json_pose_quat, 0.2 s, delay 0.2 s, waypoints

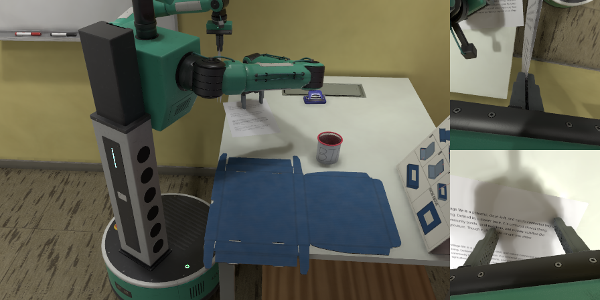R 545 -128 13, 0 0 -100, 91 -42 0, 85. L 535 44 251, -1 1 -100, -50 86 1, 2. Base. Camera -950 -1055 1030, 65 48 -59, 58 -82 -2
{"right": {"position": [0.545, -0.128, 0.013], "rotation": [0.001, 0.843, 0.537, 0.001], "gripper": 0.085}, "left": {"position": [0.535, 0.044, 0.251], "rotation": [0.002, 0.261, -0.965, -0.003], "gripper": 0.002}, "base": [0.000, 0.000, 0.000]}

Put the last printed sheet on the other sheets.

{"right": {"position": [0.530, -0.094, 0.010], "rotation": [0.001, 0.893, 0.450, 0.005]}, "left": {"position": [0.535, 0.045, 0.250], "gripper": 0.000}}
